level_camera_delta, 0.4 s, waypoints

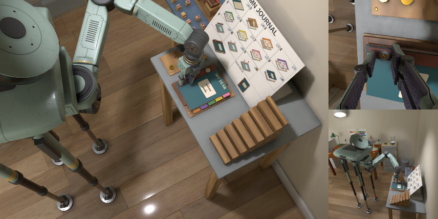R 41 1364 672, -14 99 -9, 84 17 52, 27. Base. Camera 2198, -3 93 37, 100 3 0

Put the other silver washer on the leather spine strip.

R498482503500525500499 B500500500
